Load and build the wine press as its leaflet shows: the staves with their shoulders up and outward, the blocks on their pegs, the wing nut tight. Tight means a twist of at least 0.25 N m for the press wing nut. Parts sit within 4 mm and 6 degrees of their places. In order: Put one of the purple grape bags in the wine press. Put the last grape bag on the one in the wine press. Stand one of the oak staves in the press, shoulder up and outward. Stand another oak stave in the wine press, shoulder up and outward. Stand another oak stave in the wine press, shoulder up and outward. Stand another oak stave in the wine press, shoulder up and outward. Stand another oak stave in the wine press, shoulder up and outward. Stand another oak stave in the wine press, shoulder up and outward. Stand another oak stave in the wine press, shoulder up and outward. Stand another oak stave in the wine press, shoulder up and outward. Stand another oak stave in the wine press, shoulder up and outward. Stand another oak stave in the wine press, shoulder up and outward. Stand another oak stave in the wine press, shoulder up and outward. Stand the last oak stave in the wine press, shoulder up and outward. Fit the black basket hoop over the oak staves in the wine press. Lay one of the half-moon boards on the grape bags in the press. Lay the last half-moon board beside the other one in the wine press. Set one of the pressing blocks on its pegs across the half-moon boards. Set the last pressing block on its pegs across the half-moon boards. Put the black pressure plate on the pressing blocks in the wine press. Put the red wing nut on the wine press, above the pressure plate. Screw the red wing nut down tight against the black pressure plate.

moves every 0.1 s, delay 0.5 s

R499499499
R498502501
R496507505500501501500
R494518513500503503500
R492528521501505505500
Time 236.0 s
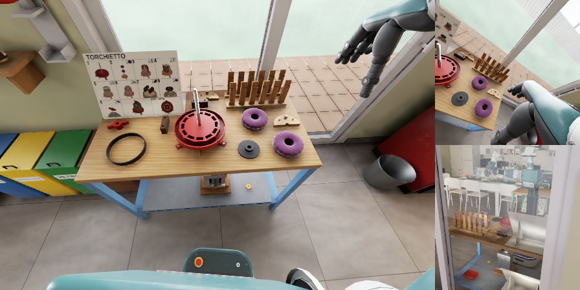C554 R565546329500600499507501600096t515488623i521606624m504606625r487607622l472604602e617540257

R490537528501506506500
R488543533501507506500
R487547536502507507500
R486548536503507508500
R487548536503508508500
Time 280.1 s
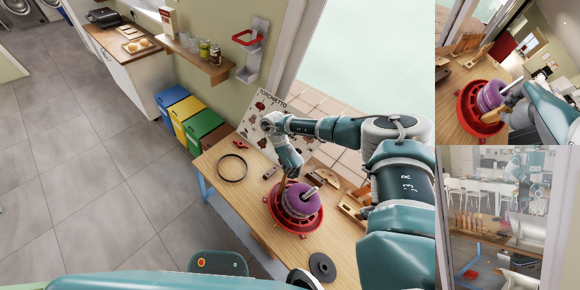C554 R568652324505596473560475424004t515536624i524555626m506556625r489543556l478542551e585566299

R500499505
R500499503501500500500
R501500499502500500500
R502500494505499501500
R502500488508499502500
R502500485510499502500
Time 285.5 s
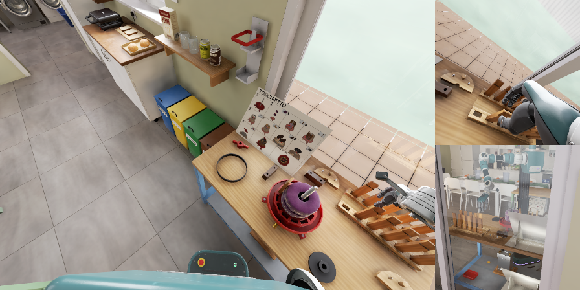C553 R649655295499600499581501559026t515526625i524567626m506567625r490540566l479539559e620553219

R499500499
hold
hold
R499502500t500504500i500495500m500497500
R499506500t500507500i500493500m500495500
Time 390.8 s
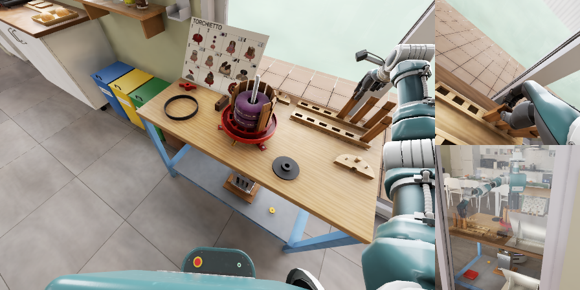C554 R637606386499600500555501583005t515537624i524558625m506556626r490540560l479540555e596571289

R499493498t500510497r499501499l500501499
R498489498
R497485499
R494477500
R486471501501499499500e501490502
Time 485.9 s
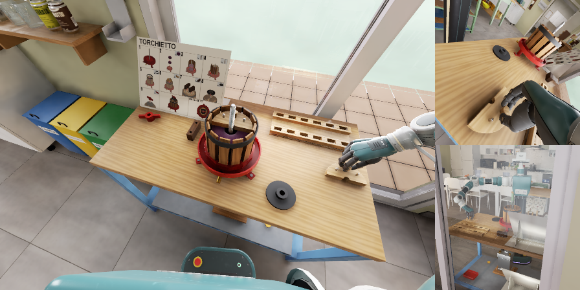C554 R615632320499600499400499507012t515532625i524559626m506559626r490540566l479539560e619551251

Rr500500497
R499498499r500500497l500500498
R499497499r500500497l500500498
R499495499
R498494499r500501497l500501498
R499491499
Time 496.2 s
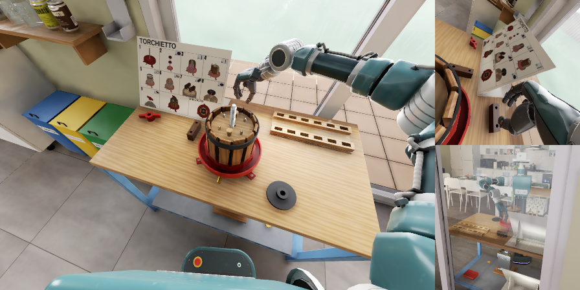C554 R523606382498600499429499570028t515525625i524568625m506569625r490540566l478540560e588545299

hold
hold
hold
hold
hold
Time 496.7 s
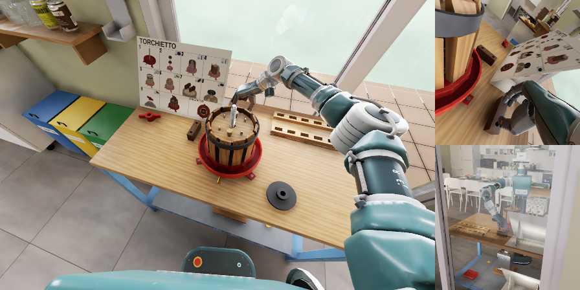C554 R525626387499600499406499533028t515525625i524568625m506569625r490540566l478540560e574566305

R498498499
hold
hold
R499499499
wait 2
Rt499497501i499504501m500501501
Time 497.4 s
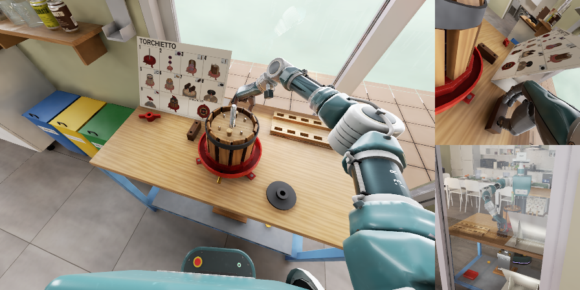C554 R525626388499600499406500533028t515525625i524568625m506569625r490540566l478540560e574567306

Rt499488502i499515503m500509502r500499509l500499501
Rt499475501i498526501m499522502r498507534l501498521
Rt500469498i498527499m498525502r497540553l498518544
Rt501475496i498522496m498525499r496558544l492553543
Rm499518498r499551519l492560521
Rr501532501
Rt500498500r501515498l500517494
Rl501507497
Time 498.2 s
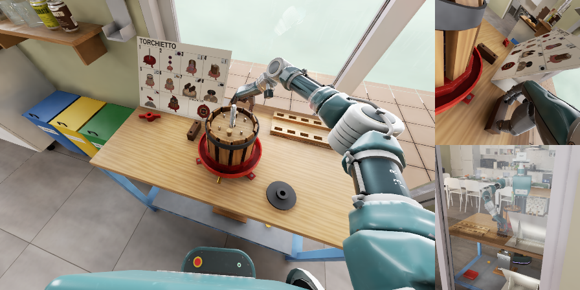C554 R525626388499600499406500533053t514513627i523584628m506579627r491538580l479537565e574567306

Rl501505498
Rr500501499l500503499
Rl500502499
hold
hold
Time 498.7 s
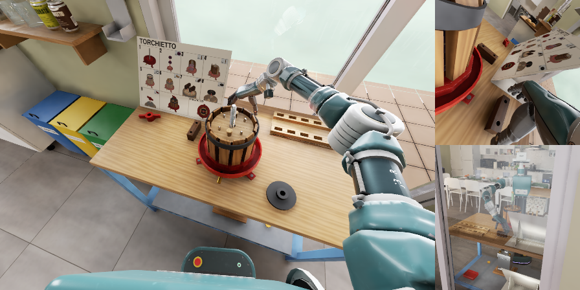C554 R525626388499600499406500533096t515488623i521606624m504606626r487604623l472598605e574567306

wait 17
R499505499t500505501i500496501m500499499r500498500l500499500
R498511498500499500500t500511501i500490501m500493499r500492500l500495503
R498515498t500514501i500486501m500488500r500487500l500492504
R499513499t500506500i500495500m500487500r500488500
R500508499t499500500i500501500m500494500r500494500l500493503
Rt500507501i500496501m499500500r500496500
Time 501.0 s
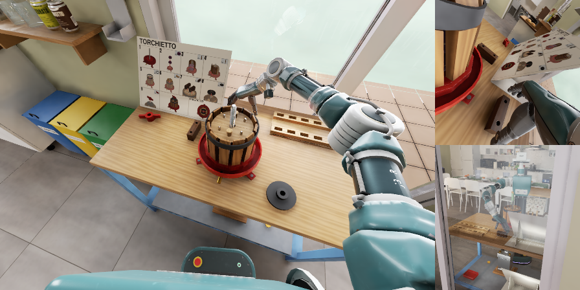C554 R525626388499600499406500533096t515488623i521606624m504607626r487607621l472604602e574567306

Rt500516501i500491501m500499500
Rt501525501i499488501m500496501
Rt501524500i499487501m500494500
Ri499486501m500493500l501499501
hold
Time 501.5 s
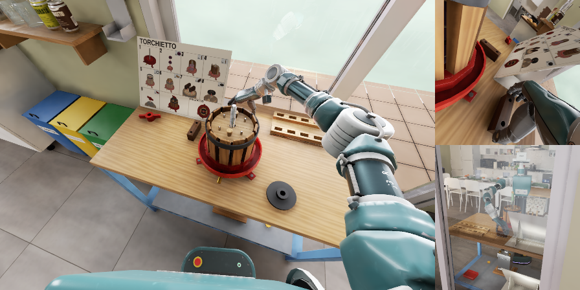C554 R524632388499600499405499532086t515496624i521597625m504596625r487593621l472594607e572570306

R498499499
R498498499
R499496499
R499494499
R499490499
R499485498
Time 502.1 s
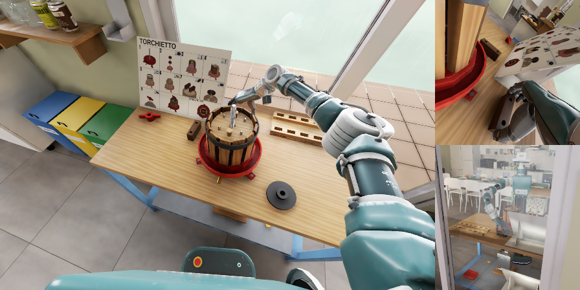C554 R524632388499600499405500532082t515499624i521597625m504597625r488591621l473592608e572570306

R500475495500501500500
R502466491500503500500e518481495
R505456481500508500500e534473485
R508450470500512500500
R509448463500514500500
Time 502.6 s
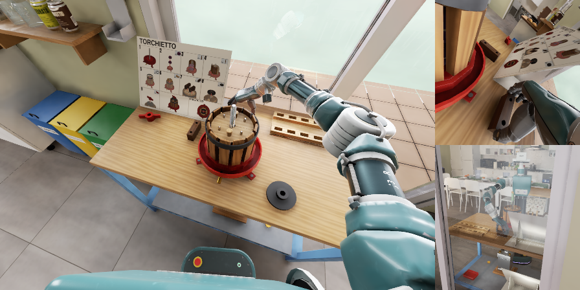C554 R524630388499600499405500532082t515500624i521597625m504597625r488591621l473590609e572569306

R509449461500515500500
R508449462500515500500
R508449462499515500500e527471472
R508449463499515500500e523472472
R509449462499515500500e521476471
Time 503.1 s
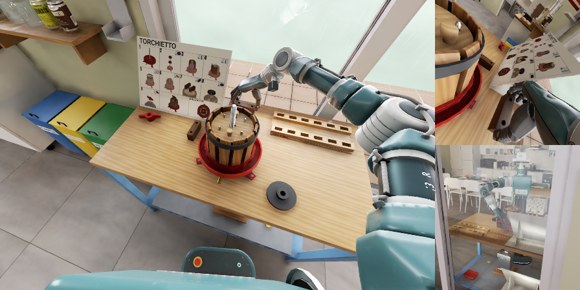C554 R526612381499600499409500542082t515500624i521597625m504598625r487591621l473590609e586558300

R509450460499515500500e519480470
R508453458499516500500e517481470
R505463451500516500500e516487469
R501474445500516500500e516490467
R492487441499516500500
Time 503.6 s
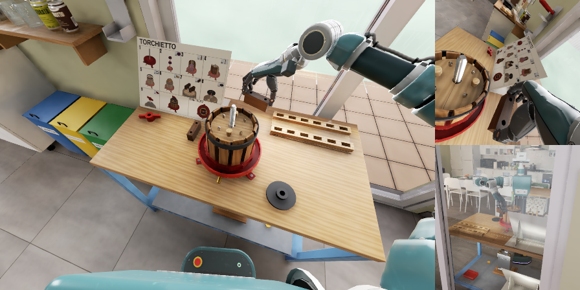C554 R531586362500600500424500565082t515500624i521597625m504597625r487591621l473590609e603544284

R481495442499516500500
R467499447499515500500
R456500455499515500500
R446500467499515500500e467465539
R440500479499515500500t500522500e451456548
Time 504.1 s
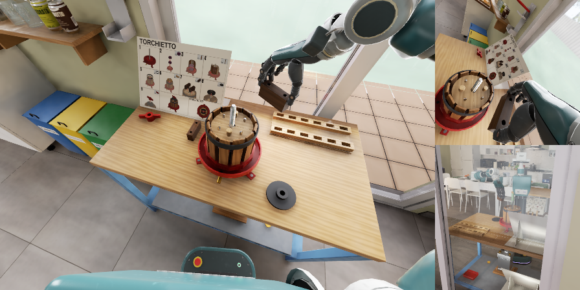C554 R535565338499600501445499584082t515500624i521597625m504598625r487591621l473590609e612535268

R437499494499515500500e437457552
R438499507499516500500e430465548
R443499522499516500500e432476540
R450500534500515500500e438486531
R461500545500515501500e449495524
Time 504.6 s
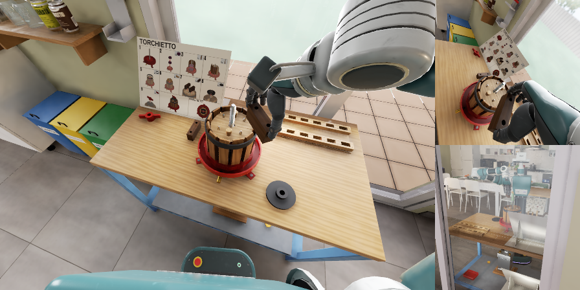C554 R518564314499600500470499595082t515500624i521597625m504598625r487590621l473590609e606525273

R475503551500516501500
R503512546501517500500
R527523535501517500500
R539529521501514501500
R537529510500510500500
